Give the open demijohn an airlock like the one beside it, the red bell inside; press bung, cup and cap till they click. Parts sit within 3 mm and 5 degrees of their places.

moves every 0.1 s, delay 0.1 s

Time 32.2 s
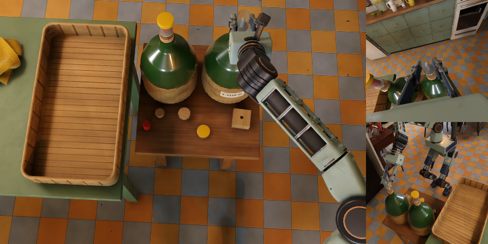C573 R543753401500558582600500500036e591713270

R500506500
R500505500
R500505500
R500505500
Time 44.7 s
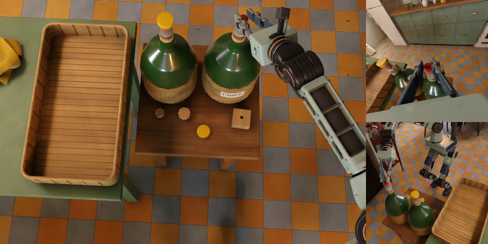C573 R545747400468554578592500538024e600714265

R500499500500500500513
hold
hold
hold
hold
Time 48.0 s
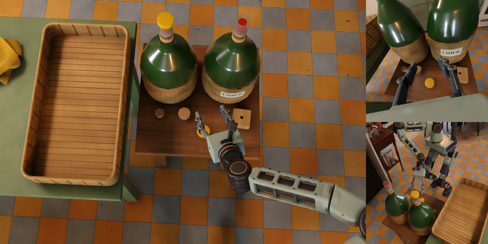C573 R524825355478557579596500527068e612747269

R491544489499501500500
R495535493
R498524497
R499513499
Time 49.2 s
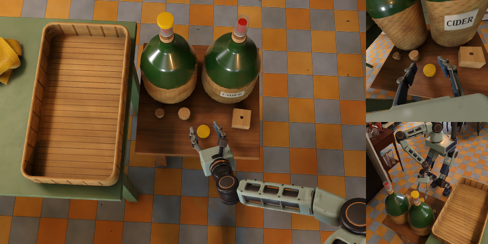C573 R521847351478557579597500526068e610766272

R501515500
R501509500500500499465
R500504500
R500502500500500500500
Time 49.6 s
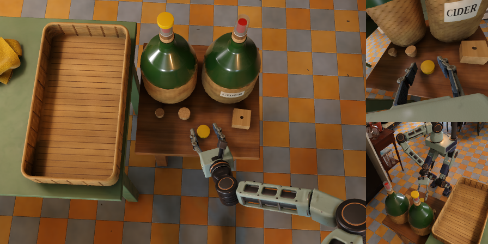C573 R521852351479558579596500526057e610769272

hold
hold
hold
R500493500
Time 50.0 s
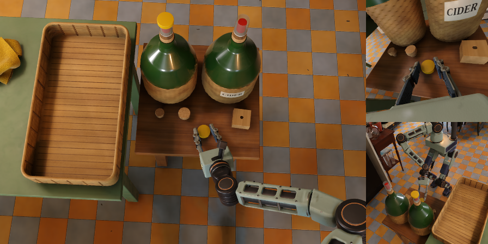C573 R522852351479557579596500526044e610769271

R500484501
R501469503
R503458505
R504451508
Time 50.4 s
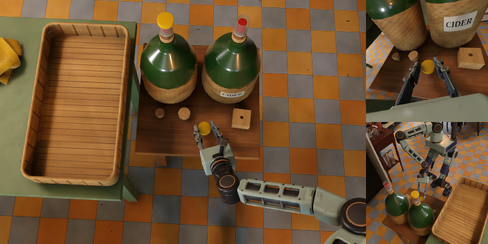C573 R523837353479558579597500526044e611759271

R505449511
R505448513
R507448514
R507449514e498457488
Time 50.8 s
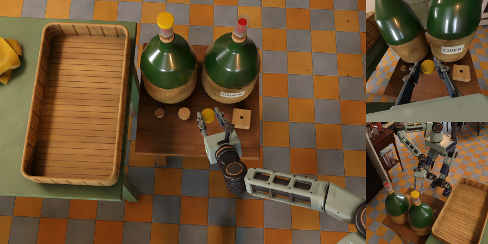C573 R525817358479558579597500526044e611738268

R507450515e497458486
R507450516e493457485
R507450516e491458484
R507450516e488459484
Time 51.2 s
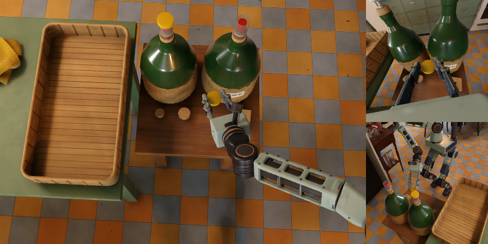C573 R528794365478558579597500526044e608720262

R508451517e485460484
R509451518e482463484
R509453519e482468485
R509452520e484475488
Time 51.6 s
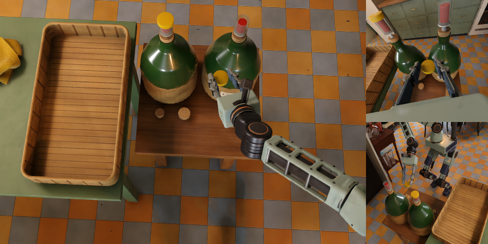C573 R532773373478557579597500526044e600703254

R509452520e489485493
R510452522500500500500e496496499
R512455525
R513459529
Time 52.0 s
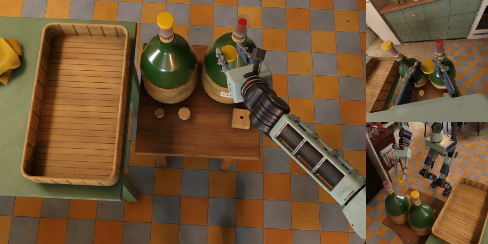C573 R536751383479558579597500526044e598700254

R514467532
R515480534
R515492533
R511502523
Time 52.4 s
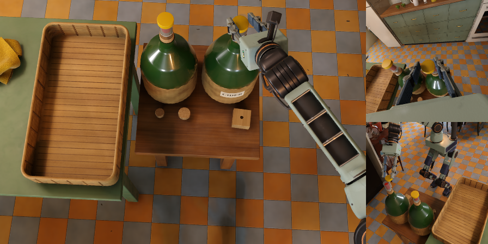C573 R543742397478558579596500526044e596709263

R505506512
R502504504
hold
hold
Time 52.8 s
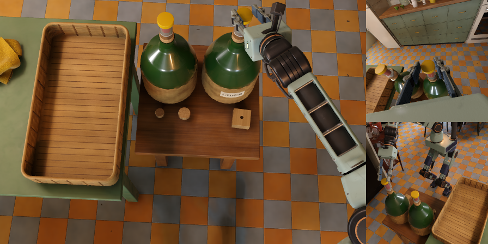C573 R544743400479557579597500526044e596711265

hold
R500501500
R500503500
R499505499
R499506499
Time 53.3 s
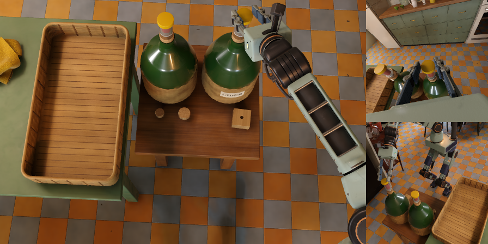C573 R544744400479557579597500526044e596711265

R500506500
R501506500
R500506500
R500505500
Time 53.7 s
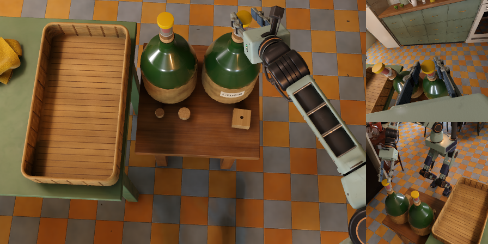C573 R544747400479557579597500526044e596711265

R500506500
R500506500
R500507500499500500500
R500509500
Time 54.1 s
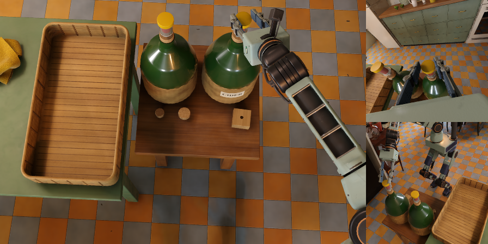C573 R544748400479556580597500526044e597711265

R500511500
R500514501
R500516501
R500519501
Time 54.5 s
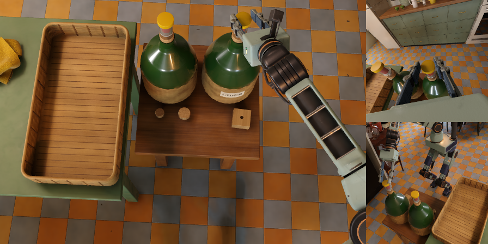C573 R544748400478555580597500526044e597711265

R501521501
R500502502499500500500
R500502502497500500500
hold
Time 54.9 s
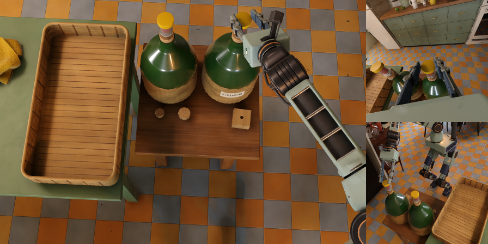C573 R544748400478556580597500526044e597711265

hold
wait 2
R500501500498500500519
R500500500
hold
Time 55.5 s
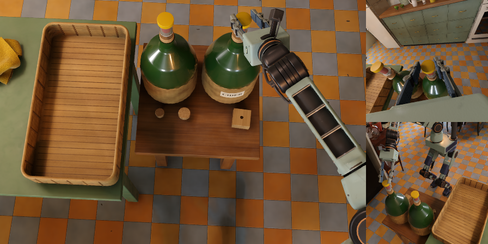C573 R544748400478557579597500526046e596711265

hold
hold
hold
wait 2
R501496497
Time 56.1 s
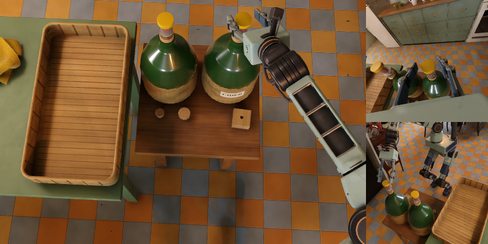C573 R544748400478558579597500526063e596711265

R502491493500500499500
R503482487
R505475481
R506471477
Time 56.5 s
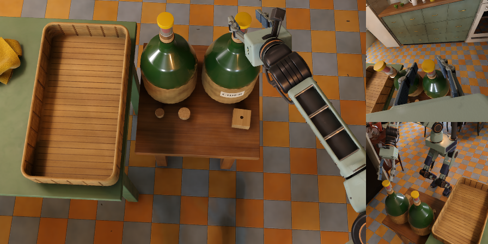C573 R545742396479558579597500526063e598707260

R507470476
R505474479
R504479483
R503485489
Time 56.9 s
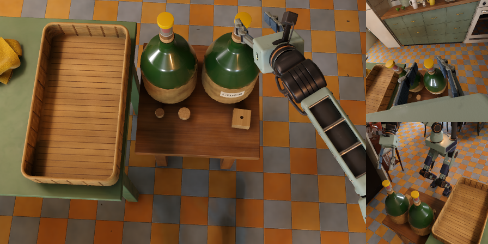C573 R548730386479558579597500526063e601701252

R502491494
R501497497
R500499499
hold
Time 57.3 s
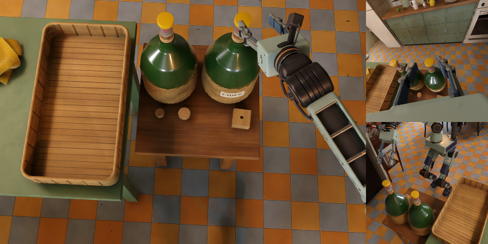C573 R549727383479558579597500526063e601700250

hold
hold
hold
hold
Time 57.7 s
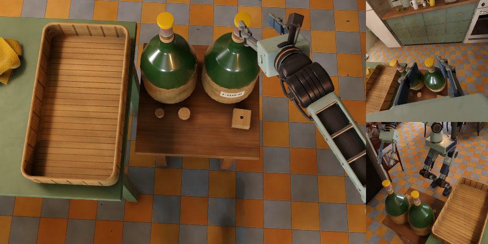C573 R549727383479558579597500526063e601700250

hold
hold
hold
hold
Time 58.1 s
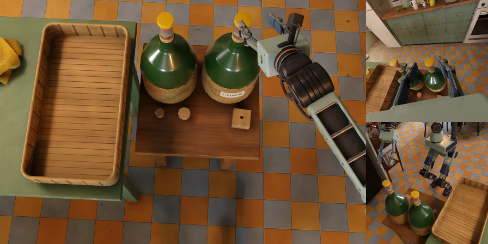C573 R549727383479558579597500526063e601700250

done
